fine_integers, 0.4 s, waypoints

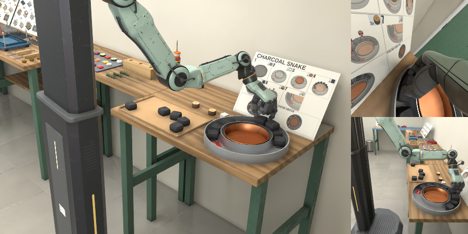R 696 -160 63, 0 0 -100, 26 -97 0, 26, tips 20 26 149, 20 87 150, 8 54 76, -13 51 68. Base. Camera -647 -1196 836, 57 70 -43, 78 -63 3
69618,-15967,6311,31149,4051,62,2567,1959,2562,14860,1972,8693,14980,817,5385,7591,-1343,5137,6767,0,0,0

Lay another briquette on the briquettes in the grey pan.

69576,-15968,6268,31110,4282,-41,2867,1934,2299,14881,1954,8931,15003,819,5429,7627,-1339,5057,6835,0,-1,-1
